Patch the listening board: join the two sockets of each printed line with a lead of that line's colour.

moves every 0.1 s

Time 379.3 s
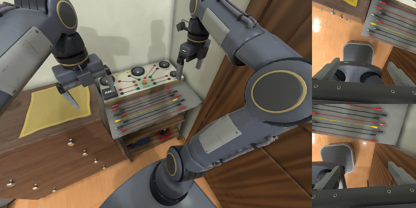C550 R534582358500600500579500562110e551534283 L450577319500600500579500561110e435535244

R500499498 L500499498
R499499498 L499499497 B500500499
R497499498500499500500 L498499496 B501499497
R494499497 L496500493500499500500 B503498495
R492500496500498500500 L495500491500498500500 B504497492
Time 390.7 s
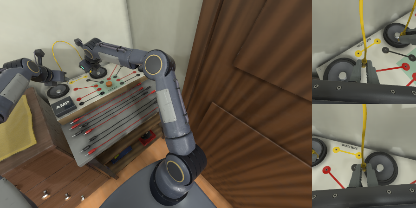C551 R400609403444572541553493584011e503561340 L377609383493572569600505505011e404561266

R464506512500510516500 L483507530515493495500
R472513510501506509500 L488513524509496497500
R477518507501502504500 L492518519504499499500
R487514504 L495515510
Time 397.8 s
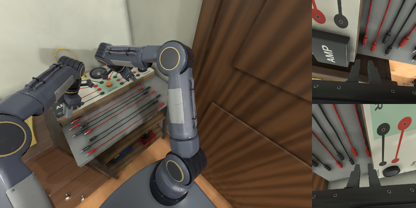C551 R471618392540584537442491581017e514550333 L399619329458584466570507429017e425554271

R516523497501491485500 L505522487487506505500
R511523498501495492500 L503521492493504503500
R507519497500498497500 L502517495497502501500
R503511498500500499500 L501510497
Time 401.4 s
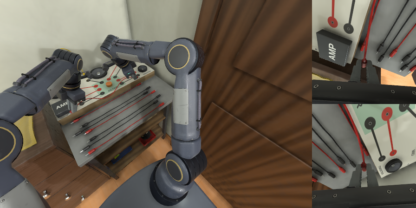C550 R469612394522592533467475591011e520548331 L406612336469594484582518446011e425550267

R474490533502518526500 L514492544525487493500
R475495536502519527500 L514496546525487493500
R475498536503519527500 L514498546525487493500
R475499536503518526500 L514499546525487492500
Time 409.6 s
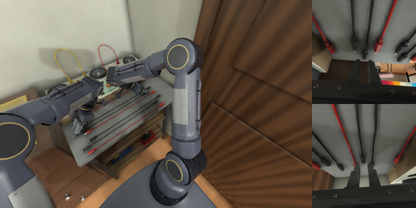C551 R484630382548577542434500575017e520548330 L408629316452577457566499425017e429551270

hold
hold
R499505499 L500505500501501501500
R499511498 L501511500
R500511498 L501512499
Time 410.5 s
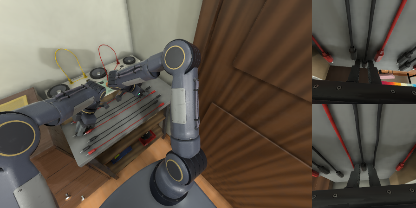C551 R484635381548577542434500575017e518549332 L408635316451577458565500424017e429552271

R500499499500500500483 L500499499500500500483
hold
R500500499 L500500499
hold
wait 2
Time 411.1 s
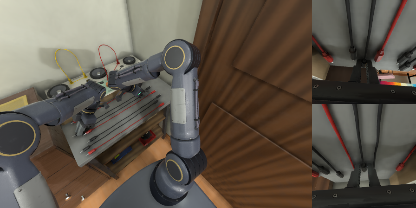C551 R484635381548577542434500575012e518549332 L408635316451577458565501424011e429553271

hold
hold
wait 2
R499490498500501502500 L502488500502499499500
R497480497500503504500 L504476502504498499500
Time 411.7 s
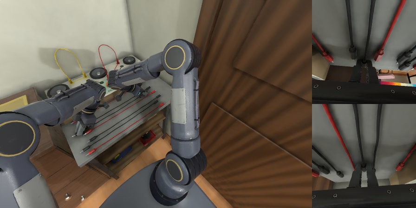C551 R484633381548577542435499576011e519548331 L409633316452577459566501425011e429552270

R496472495500507510500 L505467504509495497500
R495468496500511516500 L506464507515492495500
R491464501500515521500 L509461518520489494500
R486463508501517525500 L512463530523487493500
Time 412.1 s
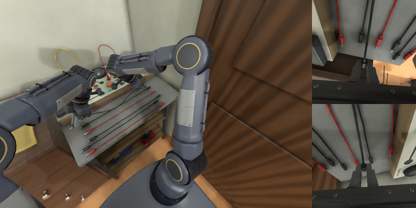C550 R481620381536587535449487585011e526544325 L411618321461587471574511434011e428546262

R480469519501518527500 L514474543525487492500
R476479527500517527500e506506508 L514487550525487492500
R474489534500517527500 L514495553525487492500
R475495537501518527500 L514498554525487492500
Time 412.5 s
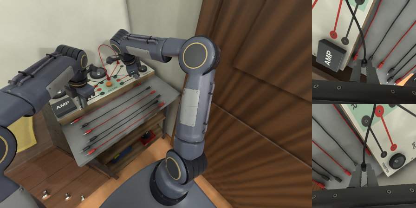C551 R471611392507595530482472594011e529545327 L418610341475597499587522456011e428547264

R474497537501519527500 L515498555526487492500
R474498537501518527500 L515498555526487492500
R473498537501518528500 L515498555526487492500
R474498537501518527500 L514499554525487492500
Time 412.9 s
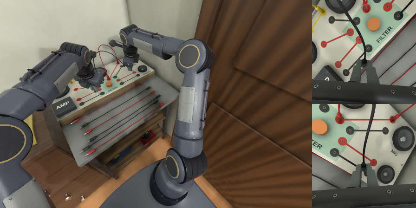C551 R460610409477592533521472594011e528550333 L424610366484594531596522484011e429550269

R474498537501518527500 L514499554525487492500
R474498537501518527500 L515499555526486492500
R475499535502517526500 L514499553526487492500
R477501532502516524500 L513500548524488493500
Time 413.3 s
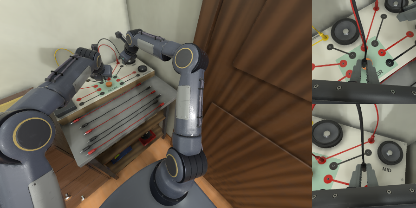C551 R449609425453577543553486583011e527556340 L430609389485579560599511510011e434555276

R480504527501514521500 L510503540520490495500
R484508520500510516500 L509507532515493496500
R488512514501506509500 L507513524509496498500
R491515510 L505517518
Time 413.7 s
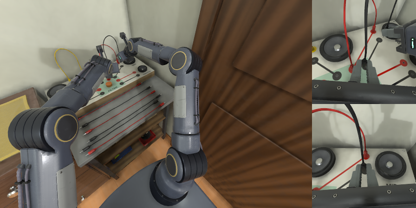C551 R443612434444565551567500574011e525562345 L434611403483565574597501522011e441562283

R495512505 L503514510501499500500
R498506500500500500500 L500507502
R500501498 L500502498
hold
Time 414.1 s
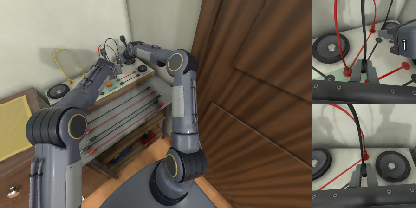C551 R441616437444564552568500573011e523564346 L435616407482564575597500524011e442566286

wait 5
L500499498
hold
hold
hold
R499500498 L500500498
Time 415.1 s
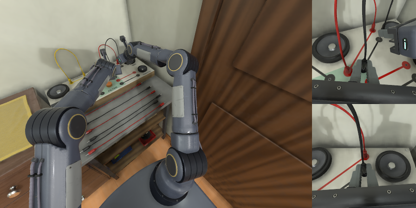C551 R441616437444564552568500573011e523564346 L435617407482564574597500524011e442566285

R499501498 L500501498
R499503498 L500503498
R500504499 L500504499
R500505499 L500505499
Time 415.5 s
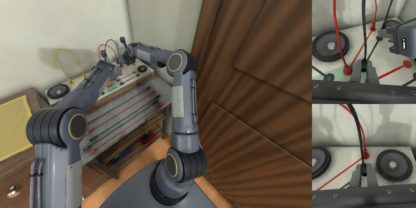C551 R441618437444564552568500573011e523565347 L435618407482564574597500524011e442566286

R500505498 L500505499
R500505498 L500505498
R500506498 L500506498500500499500
R500506498 L500508498
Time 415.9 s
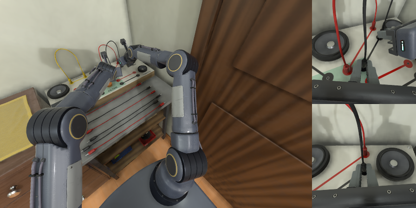C551 R441620437444563553568500573011e523565347 L435619407482563575597500524011e442566286

R500507498 L500510498
R500509498499500500500 L500511498
R500510498 L500511498
R500511498 L500514498
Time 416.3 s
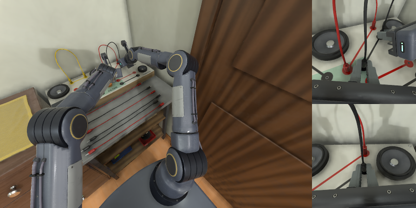C550 R441622437443562553569500573011e523566348 L435621407482562576597499524011e443566286

R500511498 L500516498
R500513498 L500518497
R501515497 L500520497
R501518497 L500522497
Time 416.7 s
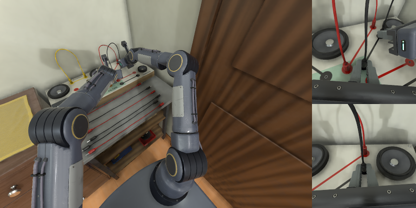C550 R440622437442561555569500573011e524566349 L435622408482561577597499523011e443566287

R501520497 L500520497
R500500500499500499500 L500500500500500500500
R500500500499500499500
hold
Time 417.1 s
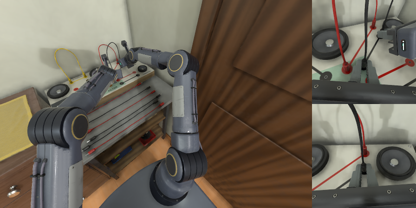C550 R441621437442561554569500573011e524565348 L435622407482561577597499523011e443566286

hold
hold
L500500500500500500500
R500499500 L500499500
R500498500 L500498500
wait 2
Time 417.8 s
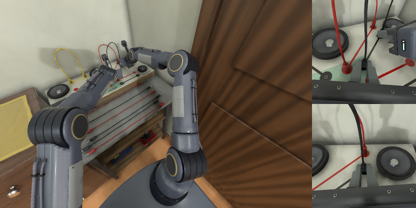C551 R441622437442561554569500573011e524565347 L435622407482562577597499523011e443566286

R500497500501500500510 L500497500501500500510
R500497500501500500506 L500497500501500500506
hold
hold
hold
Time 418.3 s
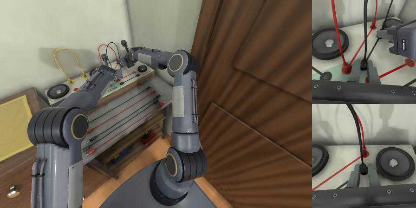C551 R441621437442561554569500573017e524565347 L435621407482561577597499523021e443566285

R499499498
R503496495 L501496493500500500500
R508490490500500499500 L503489484499501500500
R513486487500497495500 L503483477496502501500
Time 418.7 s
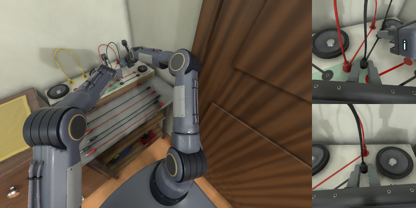C551 R442620435443561554569499573017e526563345 L436619404482562577597500523017e444562283

R514487486500493489500 L501485473490505503500
R517489484499489483500 L497490469484509505500
R520490479499485477500 L491493463479511507500
R524492475500483474500 L487495458476513508500
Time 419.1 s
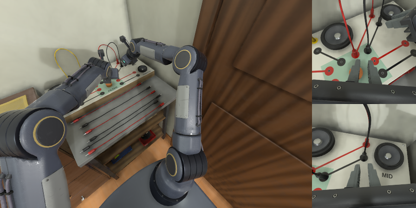C551 R449615429449572547558488581017e528559342 L435615393485573566599508513017e437556276

R527495474500482472500 L485497455474514508500
R528498473499482472500 L484498454474513508500
R527499474499482472500 L484499455474513508500
R527499474500482472500 L484498455474513508500
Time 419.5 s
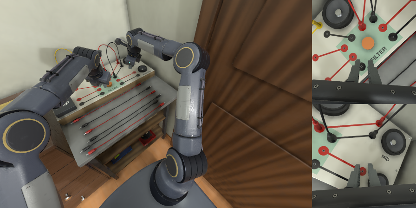C551 R461614417475590535521470593017e527554337 L428614372485593534596522484017e431554274

R527498474500482472500 L484499455474513508500
R527498473499482471500 L484499453473514509500
R527498473499482471500 L483499453473514509500
R526500474500483472500 L484499455474513508500
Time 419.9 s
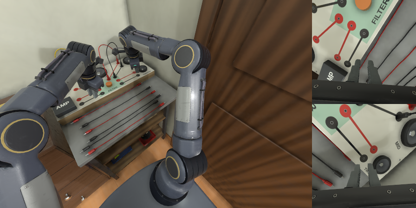C551 R473613406505595531482470594017e525550333 L421613353477597501587522457017e431554274

R526504474500483472500 L484500455474513508500
R525510476500483473500 L485506457474513509500
R522517479499483473500 L486514460475513509500
R517520483499485475500 L488520466477512507500
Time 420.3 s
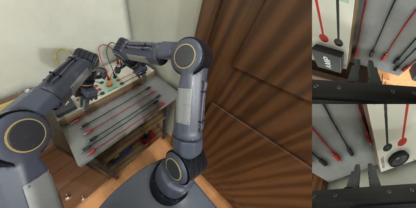C551 R483616398531588535452482586017e524547329 L415615337464590475576513436017e432554274

R510520488500487479500 L492523476481509506500
R506519493500491486500e492506508 L495523485486507505500
R504519495500494492500 L497523489492504503500
R503515496500498496500 L498518492497502501500
